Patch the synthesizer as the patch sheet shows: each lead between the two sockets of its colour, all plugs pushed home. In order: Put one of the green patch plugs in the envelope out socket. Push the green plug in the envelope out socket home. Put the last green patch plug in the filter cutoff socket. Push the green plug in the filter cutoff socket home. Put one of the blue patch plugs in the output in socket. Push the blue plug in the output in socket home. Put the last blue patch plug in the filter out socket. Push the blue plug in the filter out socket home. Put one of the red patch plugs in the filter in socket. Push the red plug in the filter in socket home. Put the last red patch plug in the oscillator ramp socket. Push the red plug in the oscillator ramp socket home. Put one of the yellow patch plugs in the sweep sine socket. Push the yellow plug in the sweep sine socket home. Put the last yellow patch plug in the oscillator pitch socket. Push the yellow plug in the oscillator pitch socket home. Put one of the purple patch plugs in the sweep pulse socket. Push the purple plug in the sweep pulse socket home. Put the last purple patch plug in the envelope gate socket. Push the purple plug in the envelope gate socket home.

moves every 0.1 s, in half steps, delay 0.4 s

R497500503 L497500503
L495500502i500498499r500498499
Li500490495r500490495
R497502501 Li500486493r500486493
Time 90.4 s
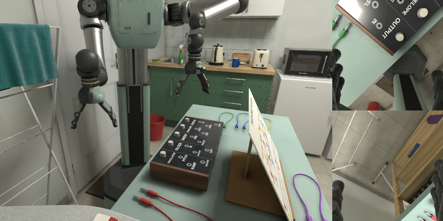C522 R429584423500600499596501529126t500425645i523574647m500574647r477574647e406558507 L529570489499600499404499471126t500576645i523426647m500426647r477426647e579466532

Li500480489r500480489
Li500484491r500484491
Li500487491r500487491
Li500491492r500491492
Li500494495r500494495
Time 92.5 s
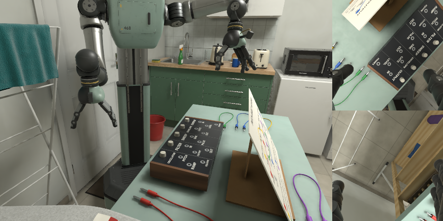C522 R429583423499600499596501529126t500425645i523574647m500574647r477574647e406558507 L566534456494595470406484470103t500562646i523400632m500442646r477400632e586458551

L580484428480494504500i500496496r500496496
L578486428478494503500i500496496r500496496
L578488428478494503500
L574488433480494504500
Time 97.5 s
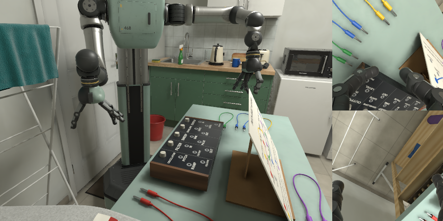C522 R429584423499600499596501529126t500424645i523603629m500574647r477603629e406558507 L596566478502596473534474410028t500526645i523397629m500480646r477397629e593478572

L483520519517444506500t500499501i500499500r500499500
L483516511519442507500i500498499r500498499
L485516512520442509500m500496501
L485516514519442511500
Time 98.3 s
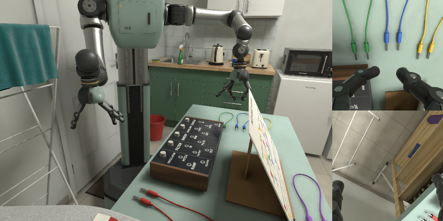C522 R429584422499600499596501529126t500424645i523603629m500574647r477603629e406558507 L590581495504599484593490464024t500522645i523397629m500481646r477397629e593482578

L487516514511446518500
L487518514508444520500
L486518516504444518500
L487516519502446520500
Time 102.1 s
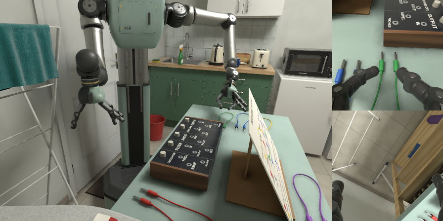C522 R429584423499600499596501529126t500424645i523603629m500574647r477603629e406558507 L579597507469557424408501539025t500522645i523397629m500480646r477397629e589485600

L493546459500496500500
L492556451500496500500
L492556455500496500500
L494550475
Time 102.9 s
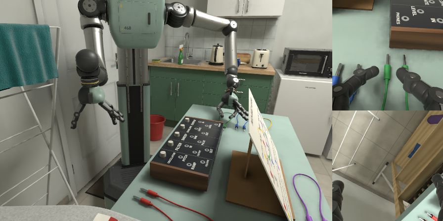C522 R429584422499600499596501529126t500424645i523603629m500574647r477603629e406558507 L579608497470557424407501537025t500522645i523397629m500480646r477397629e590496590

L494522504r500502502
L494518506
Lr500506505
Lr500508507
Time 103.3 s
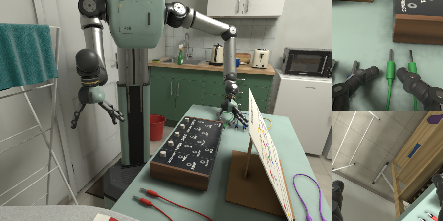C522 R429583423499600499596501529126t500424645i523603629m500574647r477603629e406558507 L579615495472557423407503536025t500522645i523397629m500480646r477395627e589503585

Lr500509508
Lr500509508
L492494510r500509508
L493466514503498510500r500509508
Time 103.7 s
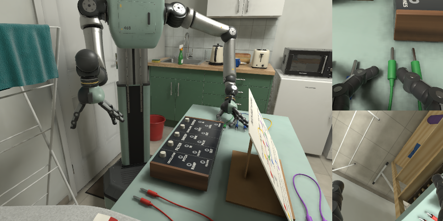C522 R429584423500600499596501529126t500424645i523603629m500574647r477603629e406558507 L579617495473557422407505536025t500522645i523397629m500480646r477391623e589504584

L498442518r500509508
L506434525r500501501
L509440535r500497498
L513444543r500495496
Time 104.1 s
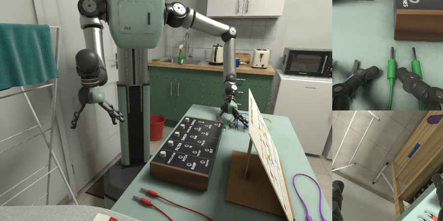C522 R429584423499600499596501529126t500424645i523603629m500574647r477603629e406558507 L579617495473558423407505536025t500522645i523397629m500480646r477395626e589503585

L509456535
L502480520
hold
L497502501
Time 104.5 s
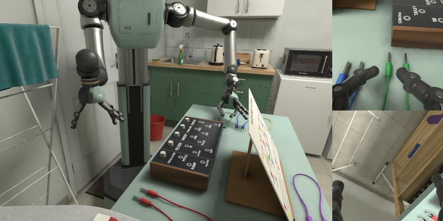C522 R429583423499600499596501529126t500424645i523603629m500574647r477603629e406558507 L581604501472557423406502535025t500522645i523397629m500480646r477401632e590492594

hold
hold
L489522482
L481546462
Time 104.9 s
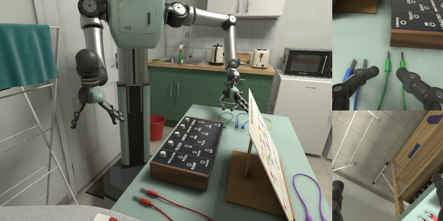C522 R429584423499600499596501529126t500424645i523603629m500574647r477603629e406558507 L582598505472557423406502535025t500522645i523397629m500480646r477397629e590487598

L480554455
L483552462e497564435
L488548479
L494540494
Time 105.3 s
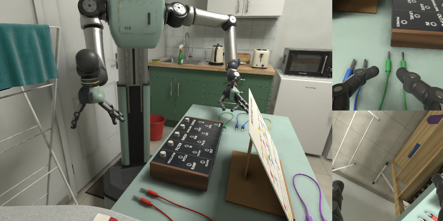C522 R429583423499600499596501529126t500424645i523603629m500574647r477603629e406558507 L582600504472557423407501535025t500522645i523397629m500480646r477397629e590489597

L494534504
L497522503
L497520503
L494520504r500502502
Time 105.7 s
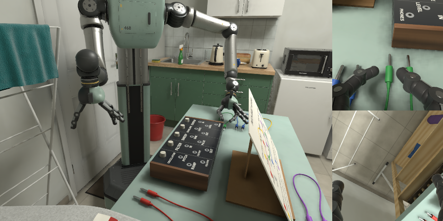C522 R429584422499600499596501529126t500424645i523603629m500574647r477603629e406558507 L579611495471557423407501536025t500522645i523397629m500480646r477397629e590499587

L495516507
hold
hold
Lr500509508
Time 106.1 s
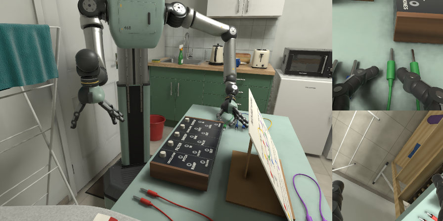C522 R429584423499600499596501529126t500424645i523603629m500574647r477603629e406558507 L579617495472557423407503536025t500522645i523397629m500480646r477394625e589504584

L494510506r500510509
L494514506
L491518507r500511510
L491518507r500511510
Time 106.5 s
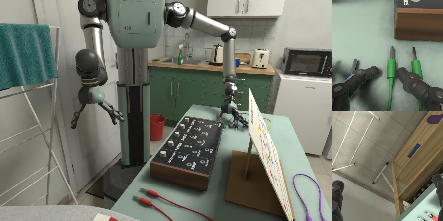C522 R429584423499600499596501529126t500424645i523603629m500574647r477603629e406558507 L579618495473557422407504536025t500522645i523397629m500480646r477391623e589505584

L491518507504500508500
Lr500510509
Lr500512510
Lr500512511
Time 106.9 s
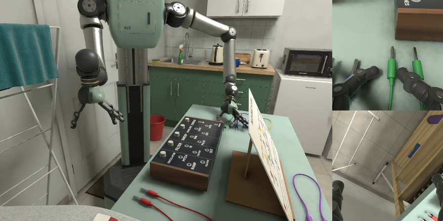C522 R429583423500600499596501529126t500424645i523603629m500574647r477603629e406558507 L579618495473557422407505536025t500522645i523397629m500480646r477394625e589505584

Lt500497500m500502500r500507507
L491520507t500495500m500504500r500505505
Lr500505505
Lt500495500m500504500
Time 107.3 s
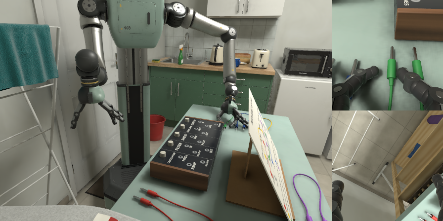C522 R429584423500600499596501529126t500424645i523603629m500574647r477603629e406558507 L579618495473557422407505536025t500522645i523397629m500480646r477393625e588505584

Lt500494500m500504500
Lm500504500
Lt500494499m500504500
Lt500493499m500504500
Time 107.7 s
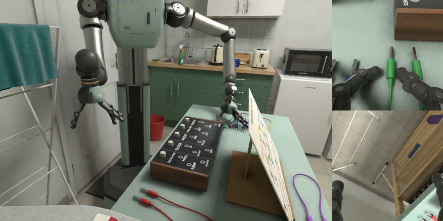C522 R429583423500600499596501529126t500424645i523603629m500574647r477603629e406558507 L579618495473557422407505536021t500521645i523397629m500482646r477391623e588505583

Lm500504500
Lm500504500
Lt500499499m500502500
Lt500495498m500505498r500507507
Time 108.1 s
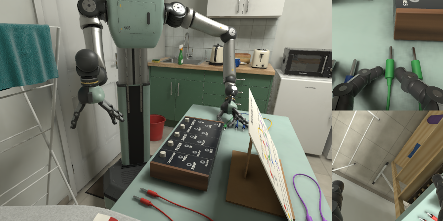C522 R429584423500600499596501529126t500424645i523603629m500574647r477603629e406558507 L579618495473557422407505536015t500519646i523397629m500487646r477391623e588505583

Lt500492497i500503503m500509496r500508508
Lt500489496i500507506m500513494
Li500508506
Li500507506
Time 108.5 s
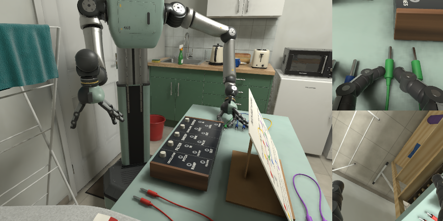C522 R429584423500600499596501529126t500424645i523603629m500574647r477603629e406558507 L579618495473557422407505536010t500517646i523397629m500489647r477391623e588505583

Li500506505
Li500507504
L493514508t500488495m500514493
L493498508t500487495i500503502m500515493
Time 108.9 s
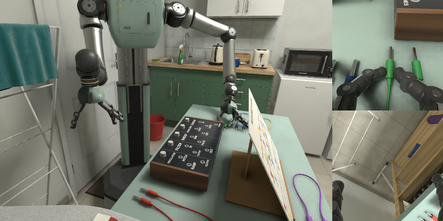C522 R429584423500600499596501529126t500424645i523603629m500574647r477603629e406558507 L579618495473557422407505536008t500517645i523403634m500492646r477391623e588505583

L493472508r500508508
L491436507r500509508
L489414502501508503500t500490496i500497498m500513494r500509507
L482420498505520498500t500494498m500508497r500509507
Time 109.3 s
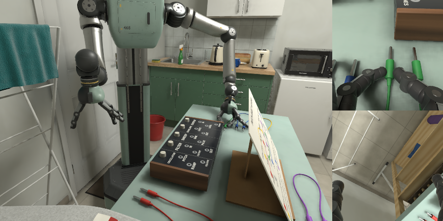C522 R429584423500600499596501529126t500424645i523603629m500574647r477603629e406558507 L579618495473557422407505536007t500516645i523413641m500491646r477391623e589505584

L478438490511530493500t500492498m500510496r500508506
L479464480515542486500t500491497m500512495
L481478474515548480500t500490496m500514493
L479484474514550477500t500489495m500516492
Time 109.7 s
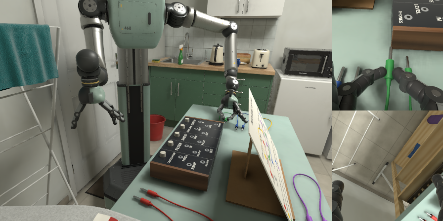C522 R429583423499600499596501529126t500424645i523603629m500574647r477603629e406558507 L578606496471558424407503538007t500516645i523414642m500491646r477404634e590495590

L477484475512550477500
L475482474509550475500e504510415
L475484474507550473500e502508408
L478484473505550472500
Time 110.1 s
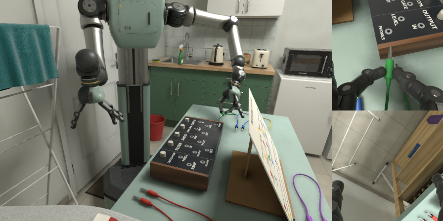C522 R429584423499600499596501529126t500424645i523603629m500574647r477603629e406558507 L574597492458568440422507563007t500516645i523414642m500491646r477412640e591489590

L474486476503550473500
L475486474501548473500
L472486476499548472500
L471484473497546472500t500490496m500515493
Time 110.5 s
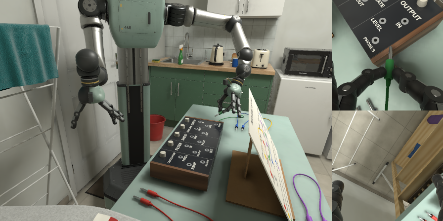C522 R429583423499600499596501529126t500424645i523603629m500574647r477603629e406558507 L570594487454580462452514587007t500515645i523414642m500491646r477412640e592489579

L469480472497544472500t500494498m500509496
L466476469500542468500t500496499i500497498m500507497r500499499
L463474466501542466500i500496497e475484407
L462474463499542466500t500494498m500508496r500498499e471480412
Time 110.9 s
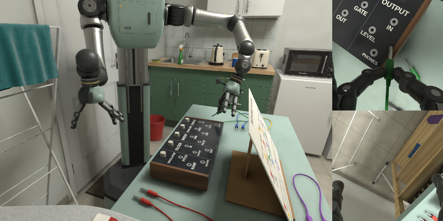C522 R429584423499600499596501529126t500424645i523603629m500574647r477603629e406558507 L565591481460589478490519598007t500515645i523414642m500491646r477412640e592489566

L464472464495540466500t500495498m500507497e471478418
L462472468493540466500
L462474468488542466500i500495497
L462474468486544468500r500498499
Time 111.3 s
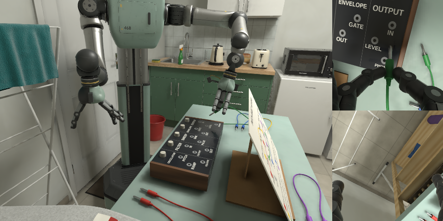C522 R429584423499600499596501529126t500424645i523603629m500574647r477603629e406558507 L559586474476596488526519595008t500516645i523414642m500491646r477413641e589485552

L462474468483542469500
L464474469480542472500
L464476470479542474500
L464476470477544475500
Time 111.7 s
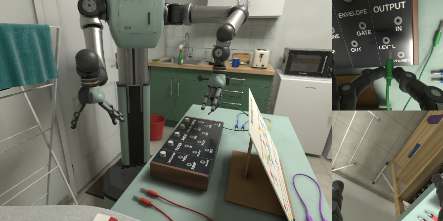C522 R429584423499600499596501529126t500424645i523603629m500574647r477603629e406558507 L552580466498599486558513581008t500516645i523414642m500491646r477410640e584479538

L464476469474544478500e501498503
L466476469472544482500
L469490474474540484500
L472518482479532488500t500494498m500508497
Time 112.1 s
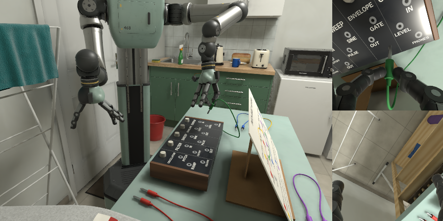C522 R429584423499600499596501529126t500424645i523603629m500574647r477603629e406558507 L546574458512595470583507556008t500516645i523410639m500491646r477410639e580476532

L481552489486522493500t500493497m500510496r500499499
L490580499492510497500t500492497i500501500m500511495r500500499
L494586504t500490496i500501501m500513494e496550499
L495570507t500490496m500515493r500499499
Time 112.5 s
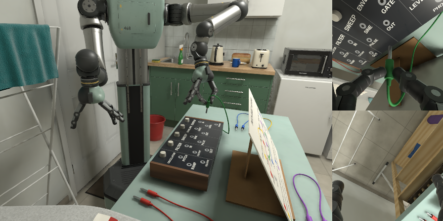C522 R429584423499600499596501529126t500424645i523603629m500574647r477603629e406558507 L539570451512585448597502526008t500516645i523410639m500491646r477410640e581476533

L496546505t500489495i500504502m500516492
L496520505t500491497i500502501m500514494
Lt500494498i500502501m500508496
Lt500496498i500503501m500507497
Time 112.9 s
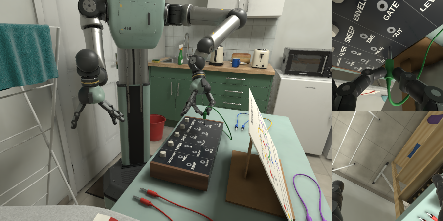C522 R429584423499600499596501529126t500424645i523603629m500574647r477603629e406558507 L537584449510580441599499516007t500516645i523411640m500491646r477414642e581485533

Lt500495498i500502501r500494496
Li500502501
Li500502501
hold
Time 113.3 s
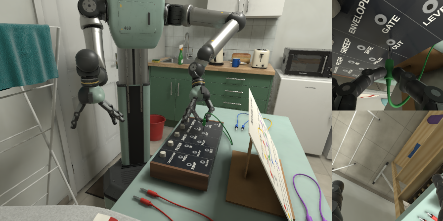C522 R429584423499600499596501529126t500424645i523603629m500574647r477603629e406558507 L537590449510580441599500516007t500515645i523413641m500491646r477416643e580488533

L497504503497500501500
L499508502495500502500
L499512504
L499514504
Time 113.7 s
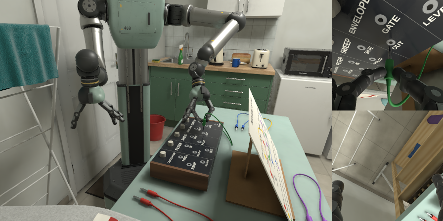C522 R429584423499600499596501529126t500424645i523603629m500574647r477603629e406558507 L537590449509580441599500516008t500516645i523416643m500491646r477414642e580488533

L497514503
L496514501
L496510501
hold
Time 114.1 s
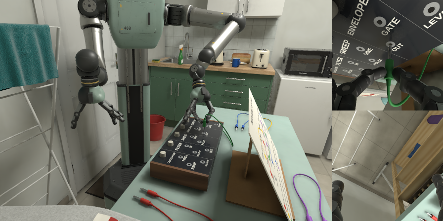C522 R429584423499600499596501529126t500424645i523603629m500574647r477603629e406558507 L538592450509579439599502516008t500516645i523417643m500491646r477414642e581490534

hold
L497500503t500496499m500507498r500496497
L497498503t500498499m500503499r500498499
Lt500501500m500500499r500499500
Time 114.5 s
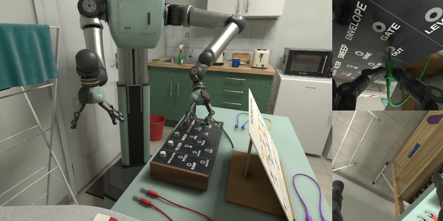C522 R429584423499600499596501529126t500424645i523603629m500574647r477603629e406558507 L538594449509579439599502516008t500516645i523417643m500491646r477413642e581491534

Lm500499500
L497498497510500501500t500501500
L498494493520500505500t500502500i500498499m500497500r500498499
L497490490525500507500t500503500m500496500r500499499
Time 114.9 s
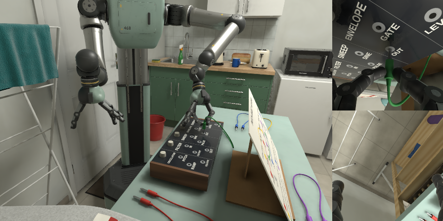C522 R429584423499600499596501529126t500424645i523603629m500574647r477603629e406558507 L538594450508579439599502516008t500516645i523417643m500490646r477414642e581491534

L499490491523500506500t500504500m500495500
L498494495516500503500r500499500
Lr500501501
L497500503
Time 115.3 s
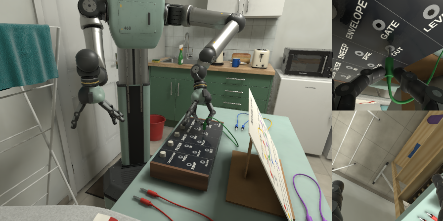C522 R429584423499600499596501529126t500424645i523603629m500574647r477603629e406558507 L538593448506584447599503516011t500518645i523417643m500489646r477412641e580490532

Lr500501501
Li500498499m500499500r500498499
Li500495497m500498500r500495497
Lt500499500i500489493r500491493
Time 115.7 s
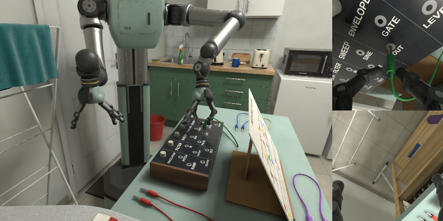C522 R429584422499600499596501529126t500424645i523603629m500574647r477603629e406558507 L538592447504589454599504516019t500521645i523416642m500485646r477412641e578487529

Li500488492r500491493
L497500501t500497500i500486489m500502501r500488490
L500500500t500495500m500504501
L503500499t500495500
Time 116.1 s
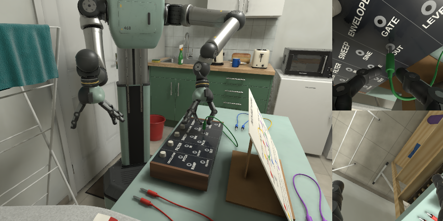C522 R429584423499600499596501529126t500424645i523603629m500574647r477603629e406558507 L538592447504589454599503516020t500521645i523413641m500483646r477410640e578487529

Lt500495500m500506500
Lt500495500m500506500
Lt500495500m500506500
L494500504t500495500m500503500
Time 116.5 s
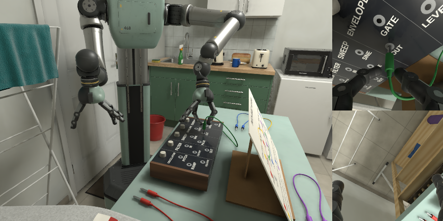C522 R429584423499600499596501529126t500424645i523603629m500574647r477603629e406558507 L539592447504589455599503516016t500518645i523399630m500485647r477399630e578487529

L493500508t500494497i500502502m500512494r500501501e499500497
L490502509t500486493i500505504m500524487r500506505
L492506506t500479488i500506505m500534478
L494510506t500477487i500506505m500534477r500506505
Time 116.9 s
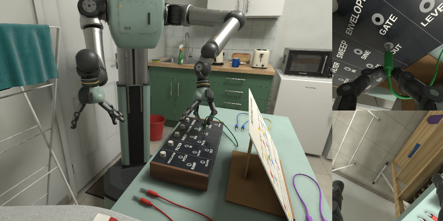C522 R429584423499600499596501529126t500424645i523603629m500574647r477603629e406558507 L539592447504589454599503516007t500514645i523397629m500489648r477398629e578487529

L494512511t500475485i500506505m500534475r500506505
L494516511t500474484i500506505m500535472r500506505
L494518511t500504502i500493495m500496503r500493494
L494518513m500499503
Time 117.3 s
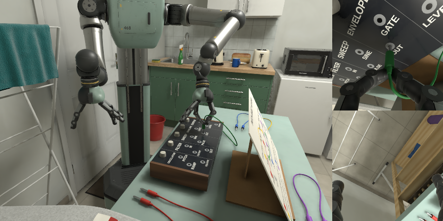C522 R429584422499600499596501529126t500424645i523603629m500574647r477603629e406558507 L538592447504589454599503516000t500510643i523402633m500497644r477402633e577486528

L494518513
L494516511m500500501
L496516511t500488495i500499499m500517491r500502501
L496518511t500476487i500502502m500532477r500506505
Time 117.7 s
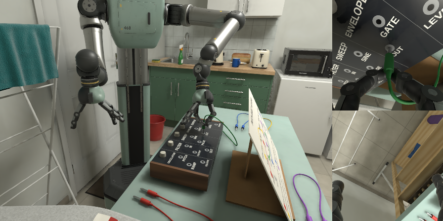C522 R429584422499600499596501529126t500424645i523603629m500574647r477603629e406558508 L538594447504589454599503516000t500510644i523402634m500497645r477403634e577487528

L496520511t500469481i500506505m500541466r500506505
L495522513i500507506m500539468r500506505
L493520519t500474484i500508506m500536471r500506505
L493520519r500507505
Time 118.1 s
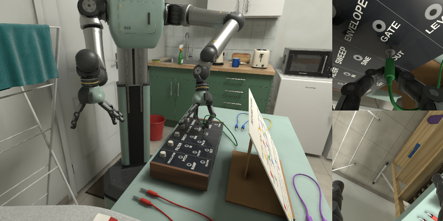C522 R429584423499600499596501529126t500424645i523603629m500574647r477603629e406558508 L538596447504588454599504516000t500512645i523400631m500496646r477399630e577489528

L493522519i500504503r500507504
L493524519i500504503m500537470r500507504
Lr500507504
Li500501501r500507504
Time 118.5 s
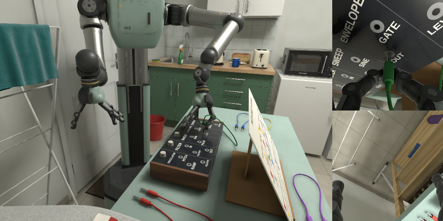C522 R429584422499600499596501529126t500424645i523603629m500574647r477603629e406558508 L539598446504588453599504516000t500509643i523408638m500499644r477406636e577490528

Lr500507504
L493514521r500506503
L493512521t500475485m500536471
L493508521t500485492i500496497m500523484r500494497
